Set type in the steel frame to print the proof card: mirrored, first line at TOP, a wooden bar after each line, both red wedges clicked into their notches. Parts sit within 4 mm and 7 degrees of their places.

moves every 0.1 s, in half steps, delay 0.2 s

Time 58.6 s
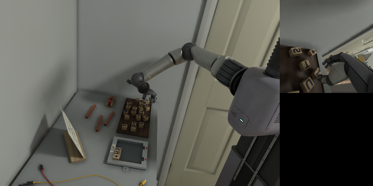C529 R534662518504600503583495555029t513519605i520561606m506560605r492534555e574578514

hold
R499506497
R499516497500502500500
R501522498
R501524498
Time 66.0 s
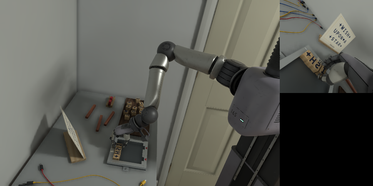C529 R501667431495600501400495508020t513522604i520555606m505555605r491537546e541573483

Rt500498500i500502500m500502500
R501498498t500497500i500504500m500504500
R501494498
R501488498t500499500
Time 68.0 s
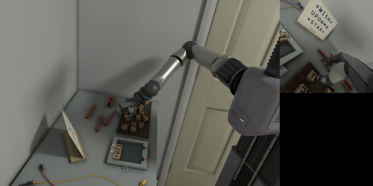C529 R502657469495600500400495506029t512518605i520561606m505560606r491534556e574577514

R506514608
R505514594
R504510572
R503506550
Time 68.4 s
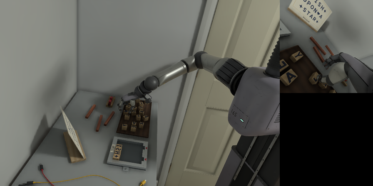C529 R504660491495600500400495504029t512518605i520561606m505560606r491534556e592588518

R501504531
R501502514500498500500
hold
R500500500
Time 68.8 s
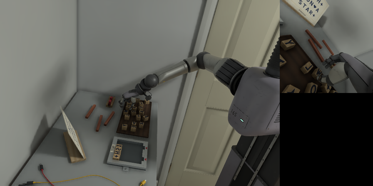C529 R504662500494600500400494504029t512518605i520561606m505560606r491534556e596589519

R500500500
hold
hold
hold
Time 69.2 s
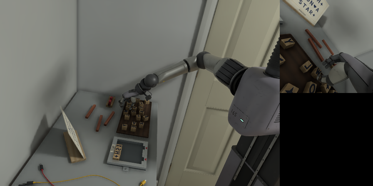C529 R504662501494600500400494503029t512518605i520561606m505560606r491534556e596588519

R502506497500502500500
R502516497500504500500
R502522497
R499522497
R499520497
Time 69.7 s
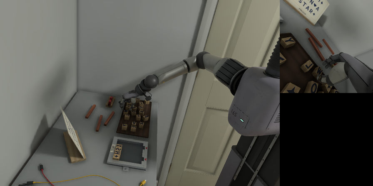C529 R505664500494600500400494504029t512518605i520561606m505560606r491534556e595589519

R501518498
R501512498
hold
hold
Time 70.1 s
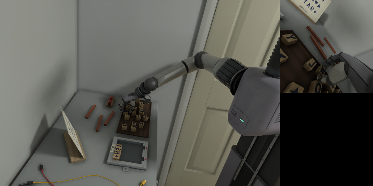C529 R505667500494600500400494505029t512518605i520561606m505560606r491534556e593589519

Rt500505500i500493500m500495500
Rt500506500m500494500
Ri500492500m500494500
Rt500500499i500497499
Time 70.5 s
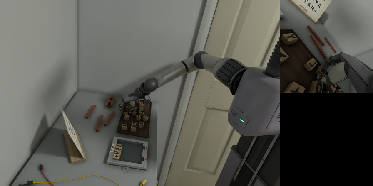C529 R505668500494600500400494505024t513520605i520557606m505558606r491534556e593589519

Rt501505499i500496499m500498499r500500499
Rt501511497i500495498m500497498r500500498
Rm500497498r500500497
R501492498i499495498m500496498
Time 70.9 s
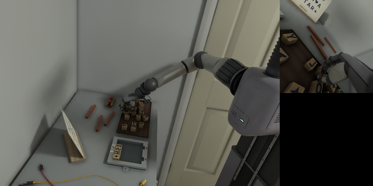C529 R505668500494600500400494505022t512520605i520554606m505555606r491534555e593589519

R501482498r500500498
R501470498i499494499r500500498
R499460497r500500498
R500456493
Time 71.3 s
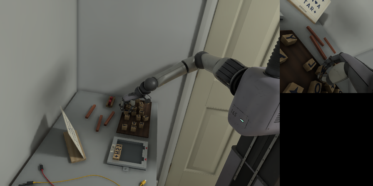C529 R505666500494600500400494505020t512522604i520554605m505555605r491534552e594588519

R498460483501502498500r500500498
R501470463e503506499
R498478441e488506497
R496484416i499494498r500501498
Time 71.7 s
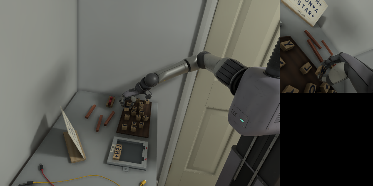C529 R504659499495600500400495505020t512522604i520554606m505555605r492534550e596588519

R495486395
R495488379
R494490371
R494496371500502500500t502510498m500496499r500501499
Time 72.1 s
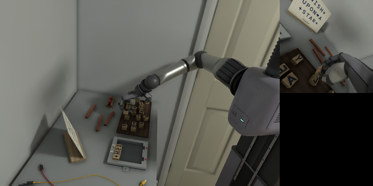C529 R504657487495600500400495506020t512521604i520554606m505555605r491535548e592588519

R494500371
R495508370
R495514370
R496516380
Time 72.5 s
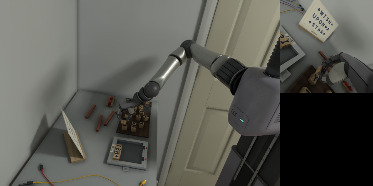C529 R502656463495600501400495506020t513521604i520554606m506555605r491536547e571575513

R499516395499502502500e419494420
R500512421
R501508443
R500504465
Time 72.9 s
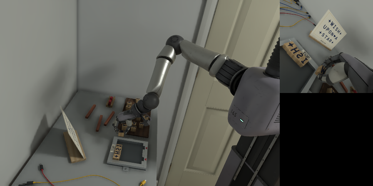C529 R501659443495600501400495507020t513521604i520554606m506555605r491536547e551568497

R500502479
hold
hold
hold
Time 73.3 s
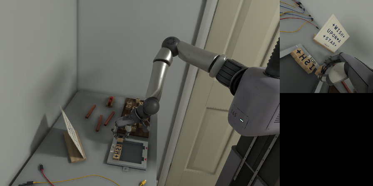C529 R501660437495600501400494508020t513521604i520554606m506555605r491536547e546569491

hold
hold
hold
R503498499
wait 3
R500506500500504500500
R498512499498506499500
R498522499498506499500
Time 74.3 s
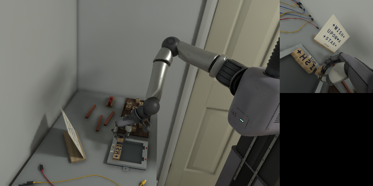C529 R501660437495600501400494508020t513521604i520554606m506555605r491536547e546569490

R499528497
R500528496
R500524496
R501516494
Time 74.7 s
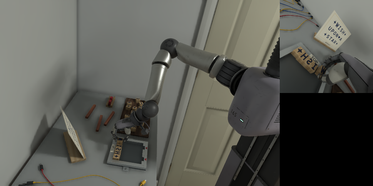C529 R501664437495600500401495511020t513521604i520554606m506555605r491536547e544570489

R502510492t501508498i499496499m500498499
Rt500503500i500499500m500499500
R500502496t500499500i500501500m500501500
Rt500498500i500502500m500502500
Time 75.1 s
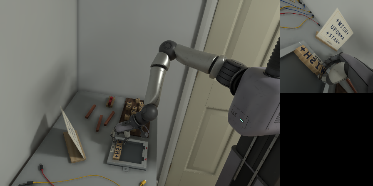C529 R501667437495600500401495511020t513521604i520554606m506555605r491536547e543572487

R501498498t500497500i500503500m500504500
R501492498t500497500i500504500
R501488498t500498500
R501480498t500501500i500503500r500499504
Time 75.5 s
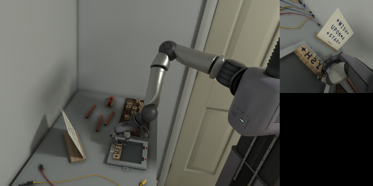C529 R501667436495600500401495511026t513518605i520557606m506558605r491536547e543573486

R503474499t500501500m500501500
R503472502502508501500r500500505
R506474510502516501500r500499505
R510478522500528500500r500499504
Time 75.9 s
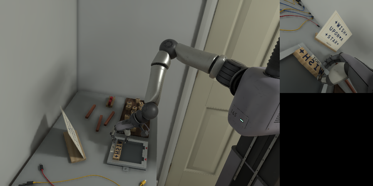C529 R501664436495600500401495511029t513518605i520560606m506560606r492535550e543571487

R515484534500538500500r500499503
R521486552500544500500e516504524
R526486566500546500500e525504536
R529486577500548500500e534506545
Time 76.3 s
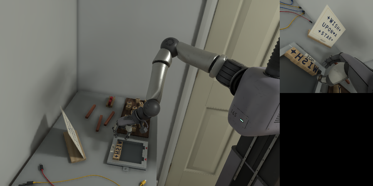C529 R502661440495600501403495524029t513518605i520560606m506560606r492534555e544569489

R531488581501548498500e537506547
R533492582501548498500
R533494582503546499500
R532498584502548501500
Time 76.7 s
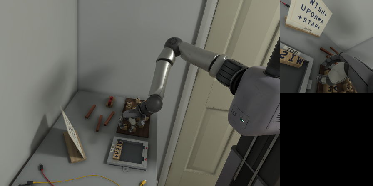C529 R507659454496600502416495553029t513518605i520560606m506560606r492534555e550570496

R532500584502548501500
R534504585500548500500
R532506584500546500500
R532508584500546500500
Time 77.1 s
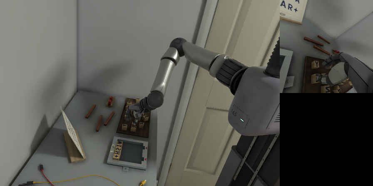C529 R513658468496600504434495575029t513518605i520560606m506560606r492534555e557572503

R531510581501546498500
R529510573501548498500
R524510563502546501500
R518508548502542501500
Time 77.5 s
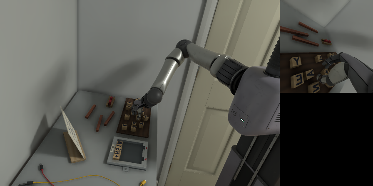C529 R518660483498600504457496590029t513518605i520560606m506560606r492534555e565575510

R513506533502536501500
R508502521500526500500
R506500510500516500500
hold
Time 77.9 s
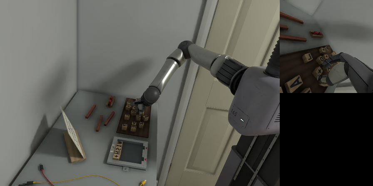C529 R521662491499600505480495598029t513518605i520560606m506560606r492534555e568576511

hold
hold
R500508500501502498500
R500516500501504498500
R500524500
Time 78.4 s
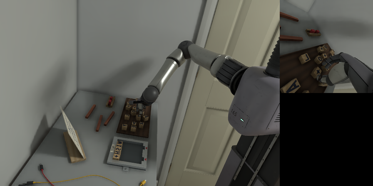C529 R522662492499600505485495599029t513518605i520560606m506560606r492534555e568576511

R500524500
R501522498
R501518498
hold
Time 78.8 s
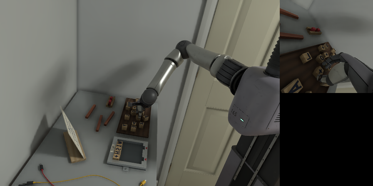C529 R522665492500600505487495599029t513518605i520560606m506560606r492534555e565576510

hold
hold
Rt500505500i500494500m500495500
Rt500506500i500493500m500494500
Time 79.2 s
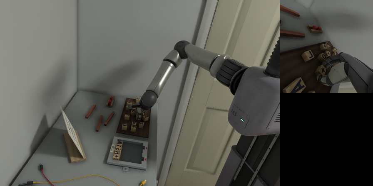C529 R522668492500600505487495599029t513518605i520560606m506560606r492534555e563576508

Ri500492500m500494500
Rt500501499i500497499m500499499
Rt500506499i499496499m499498499
Rt501511497i499495498m499496498r500500498
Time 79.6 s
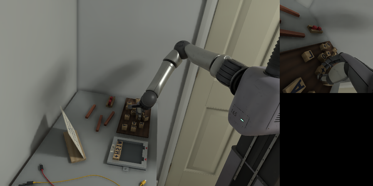C529 R522668492500600505487495599022t513521605i521555606m506556606r492534555e563576508

hold
R501492498r500500497
R501484498i499494499
R501470498r500500498
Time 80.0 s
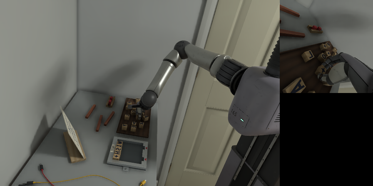C529 R522668492500600505487495599020t512522604i520555606m505555605r492534554e563576508

R501460498
R500456496502494501500i499494498r500500498
R497460489500484500500
R492472479500470500500r500500498
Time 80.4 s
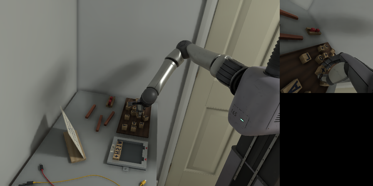C529 R522664492500600505487495599020t512522604i520555606m505555605r492534552e566575510

R488482465500460500500
R483488450500454500500r500501498e497502498
R478490438500452500500e483496490
R473490428500452500500e470492485
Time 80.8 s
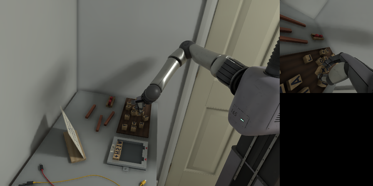C529 R520658489499600505469495595020t512522604i520554606m505555605r492534549e570576512

R471490423500452500500
R471494423500452500500r500501499
R471496423500450500500
R471498423500450500500
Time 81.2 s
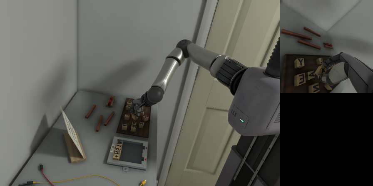C529 R515657477497600505443495582020t512522604i520554606m505555605r492535548e566575510

R472500421499450502500
R471504423499452502500
R471506423500452500500
R471508423500452500500
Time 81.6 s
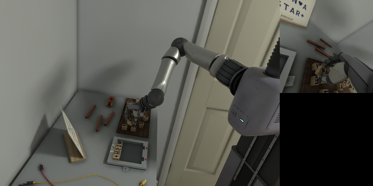C529 R510657464496600504422495562020t512522604i520554606m505555605r492536547e558572505

R473510424500452500500
R475510432500452500500
R479510441500452500500
R484508456498456499500
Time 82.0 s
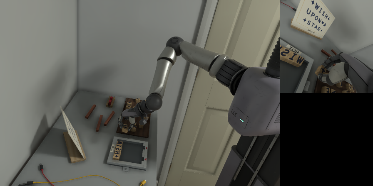C529 R505658451495600503407495537020t512522604i520554606m505555605r492536547e551570498

R489506468497462501500
R493502480499474502500
R498500487500484500500
R500498493500492500500
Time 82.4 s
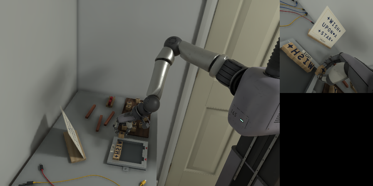C529 R502660443495600501401495513020t512522604i520554606m505555605r492536547e549569494

R500498496500496500500
R501498498
hold
hold
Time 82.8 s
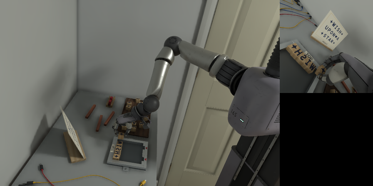C529 R502660442495600501400495508020t512522604i520554606m505555605r492536547e549569494

R500504500500504500500
R500510500500506500500e499512502
R500516500500506500500e494514494
R501518498e494516494
R500514496e494508494
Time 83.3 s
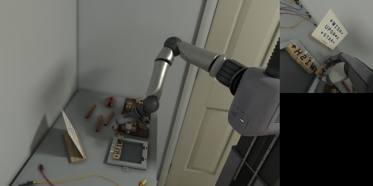C529 R502661443495600501401495510020t512522604i520554606m505555605r492536547e548569494

R502508492e493504491
R502504492
R501502494
R500504496
